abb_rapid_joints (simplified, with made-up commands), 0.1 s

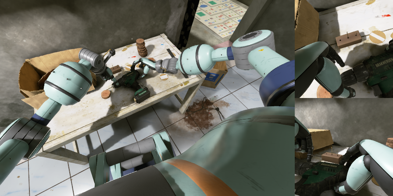R joints 70 39 -115 72 -123 -22 -120, 619 -129 38, 9 69 -72, 89 27 37, 42, tips 15 14 124, 24 72 126, 6 71 126, -10 43 55. L joints 46 10 -52 77 31 -83 73, 587 0 50, -26 -36 -90, -88 -30 38, 39, tips 15 -7 125, 15 -80 126, 7 -43 74, -10 -40 66. Torso joints 185. Camera 111 -23 596, 49 -17 -85, -33 -95 0
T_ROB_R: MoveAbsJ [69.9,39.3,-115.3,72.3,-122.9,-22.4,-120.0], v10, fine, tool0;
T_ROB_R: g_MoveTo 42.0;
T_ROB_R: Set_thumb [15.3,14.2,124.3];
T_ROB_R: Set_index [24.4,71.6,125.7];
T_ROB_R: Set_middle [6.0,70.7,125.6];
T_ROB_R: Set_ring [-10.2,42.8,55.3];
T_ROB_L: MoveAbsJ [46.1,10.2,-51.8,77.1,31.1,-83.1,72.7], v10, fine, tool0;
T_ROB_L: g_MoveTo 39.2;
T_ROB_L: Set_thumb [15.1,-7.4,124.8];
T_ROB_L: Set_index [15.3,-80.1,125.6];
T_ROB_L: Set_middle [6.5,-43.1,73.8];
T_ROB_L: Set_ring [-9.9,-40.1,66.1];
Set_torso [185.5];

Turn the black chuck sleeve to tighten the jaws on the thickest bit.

T_ROB_R: MoveAbsJ [69.8,39.4,-115.2,72.3,-122.9,-22.4,-120.2], v10, fine, tool0;
T_ROB_R: g_MoveTo 27.2;
T_ROB_R: Set_thumb [17.2,41.3,118.2];
T_ROB_R: Set_index [22.8,58.9,122.8];
T_ROB_R: Set_middle [5.8,58.3,121.4];
T_ROB_R: Set_ring [-10.2,42.0,55.8];
T_ROB_L: MoveAbsJ [47.0,9.8,-52.0,74.2,34.2,-82.4,72.2], v150, fine, tool0;
T_ROB_L: g_MoveTo 29.6;
T_ROB_L: Set_thumb [15.1,-16.4,124.8];
T_ROB_L: Set_index [15.3,-76.1,125.6];
T_ROB_L: Set_middle [6.5,-43.2,73.1];
T_ROB_L: Set_ring [-9.9,-40.1,65.8];
